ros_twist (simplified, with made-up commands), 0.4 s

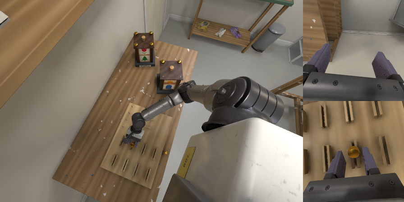R 306 -25 51, -10 70 -71, 99 13 0, 40. L 279 518 287, 0 0 -100, 0 100 0, 94. Base. Head -62 68. Camera 186 -50 857, 17 -33 -93, -89 -46 0

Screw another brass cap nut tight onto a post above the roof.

right_twist: {linear: {x: -0.003, y: 0.024, z: -0.025}, angular: {x: 0.00, y: 0.00, z: 0.00}}
right_gripper: {position: 0.040}
left_twist: {linear: {x: 0.000, y: 0.000, z: 0.000}, angular: {x: 0.00, y: 0.00, z: 0.00}}
left_gripper: {position: 0.094}
cmd_vel: {linear: {x: 0.000, y: 0.000}, angular: {z: 0.000}}
head: {pan: 0.00, tilt: 0.00}
